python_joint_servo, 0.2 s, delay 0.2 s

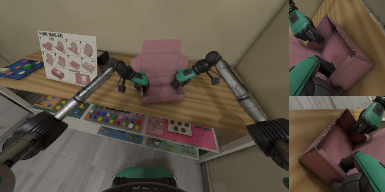R joints 51 36 -28 80 78 -86 -79, 573 -208 36, 27 -2 -96, -8 100 -4, 5, tips 19 41 123, 22 63 124, 6 60 124, -10 44 55, -22 42 51. L joints 54 24 -46 92 62 -72 -46, 549 19 34, 28 4 -96, -8 100 2, 5, tips 15 -37 123, 23 -58 123, 6 -57 124, -10 -43 56, -22 -41 51. Torso joints 242. Base. Head 0 41. Camera 136 1 441, 66 0 -75, 0 -100 0
right.servo_j([0.887, 0.625, -0.487, 1.402, 1.362, -1.498, -1.382])
right.gripper.move(0.005)
right.move_thumb(0.019, 0.041, 0.123)
right.move_index(0.022, 0.063, 0.124)
right.move_middle(0.006, 0.060, 0.124)
right.move_ring(-0.010, 0.044, 0.055)
right.move_little(-0.022, 0.042, 0.051)
left.servo_j([0.947, 0.426, -0.802, 1.606, 1.085, -1.258, -0.798])
left.gripper.move(0.005)
left.move_thumb(0.015, -0.037, 0.123)
left.move_index(0.023, -0.058, 0.123)
left.move_middle(0.006, -0.057, 0.124)
left.move_ring(-0.010, -0.043, 0.056)
left.move_little(-0.022, -0.041, 0.051)
torso.move(0.242)
base.move(0.000, 0.000, 0.000)
head.move(0.001, 0.719)

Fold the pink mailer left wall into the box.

right.servo_j([0.872, 0.612, -0.501, 1.362, 1.350, -1.480, -1.410])
right.gripper.move(0.000)
right.move_thumb(0.016, 0.050, 0.120)
right.move_index(0.023, 0.062, 0.123)
right.move_middle(0.005, 0.053, 0.123)
right.move_little(-0.021, 0.042, 0.051)
left.servo_j([0.934, 0.413, -0.817, 1.570, 1.074, -1.235, -0.815])
left.gripper.move(0.000)
left.move_thumb(0.016, -0.047, 0.120)
left.move_index(0.023, -0.059, 0.124)
left.move_middle(0.005, -0.054, 0.123)
torso.move(0.240)
head.move(-0.002, 0.719)
